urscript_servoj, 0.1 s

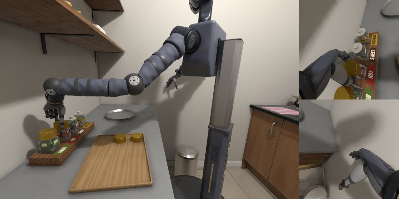R joints 102 85 -129 125 39 -44 63, 442 -359 221, 0 0 -100, 100 0 0, 96, tips 15 -12 123, 21 106 124, 4 106 125, -13 107 122, -28 104 102. L joints 18 45 28 50 58 -71 -60, 471 659 126, 0 0 -100, -99 16 0, 59, tips 15 -9 124, 24 -83 126, 6 -82 125, -9 -40 58, -21 -40 53. Torso joints 882. Base. Camera -249 866 395, 61 -76 -22, -78 -63 2
servoj([1.7868, 1.4908, -2.2565, 2.1816, 0.6846, -0.7694, 1.0998]) # right
rq_move(0) # right
set_thumb([0.015, -0.012, 0.123]) # right
set_index([0.021, 0.106, 0.124]) # right
set_middle([0.004, 0.106, 0.125]) # right
set_ring([-0.013, 0.107, 0.122]) # right
set_little([-0.028, 0.104, 0.102]) # right
servoj([0.3180, 0.7834, 0.4930, 0.8750, 1.0067, -1.2353, -1.0436]) # left
rq_move(98) # left
set_thumb([0.015, -0.009, 0.124]) # left
set_index([0.024, -0.083, 0.126]) # left
set_middle([0.006, -0.082, 0.125]) # left
set_ring([-0.009, -0.040, 0.058]) # left
set_little([-0.021, -0.040, 0.053]) # left
set_torso([0.882])
set_base([0.000, 0.000, 0.0000])

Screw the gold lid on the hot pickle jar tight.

servoj([1.7869, 1.4911, -2.2567, 2.1804, 0.6855, -0.7681, 1.0985]) # right
servoj([0.2068, 0.6859, 0.5724, 1.1097, 0.7686, -1.1359, -0.5877]) # left
rq_move(78) # left
set_thumb([0.015, -0.005, 0.124]) # left
set_index([0.024, -0.087, 0.125]) # left
set_middle([0.006, -0.087, 0.125]) # left
set_ring([-0.010, -0.039, 0.062]) # left
set_little([-0.021, -0.041, 0.056]) # left
set_base([0.000, 0.000, -0.0004])
